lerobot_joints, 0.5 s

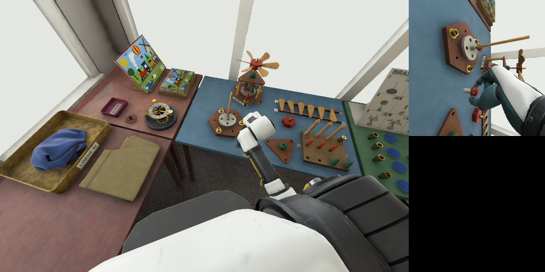R joints -7 20 110 -8 -65 -10, 411 -409 107, 4 -56 -83, 99 15 -6, 13, tips 16 27 124, 16 64 126, 7 45 63, -10 42 56, -22 42 51. Torso joints 442. Base. Camera 57 -27 732, 52 -18 -83, -32 -95 0
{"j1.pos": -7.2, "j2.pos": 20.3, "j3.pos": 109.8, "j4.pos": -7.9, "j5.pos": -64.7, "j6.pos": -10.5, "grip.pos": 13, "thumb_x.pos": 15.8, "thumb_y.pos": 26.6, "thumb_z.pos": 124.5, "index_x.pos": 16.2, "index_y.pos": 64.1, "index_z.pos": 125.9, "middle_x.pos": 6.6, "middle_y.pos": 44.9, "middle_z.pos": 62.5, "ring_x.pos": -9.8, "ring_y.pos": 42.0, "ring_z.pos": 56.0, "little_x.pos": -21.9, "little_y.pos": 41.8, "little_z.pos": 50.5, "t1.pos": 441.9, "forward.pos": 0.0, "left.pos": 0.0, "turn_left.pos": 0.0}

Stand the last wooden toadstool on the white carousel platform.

{"j1.pos": 1.7, "j2.pos": 13.0, "j3.pos": 104.5, "j4.pos": 8.3, "j5.pos": -57.5, "j6.pos": -43.3, "grip.pos": 0, "thumb_x.pos": 16.4, "thumb_y.pos": 40.2, "thumb_z.pos": 121.3, "index_x.pos": 17.3, "index_y.pos": 51.6, "index_z.pos": 121.2, "middle_x.pos": 6.6, "middle_y.pos": 44.9, "middle_z.pos": 62.4, "ring_x.pos": -9.9, "ring_y.pos": 41.8, "ring_z.pos": 56.3, "little_x.pos": -21.3, "little_y.pos": 41.5, "little_z.pos": 50.8, "t1.pos": 441.9, "forward.pos": -0.1, "left.pos": -0.1, "turn_left.pos": 0.0}
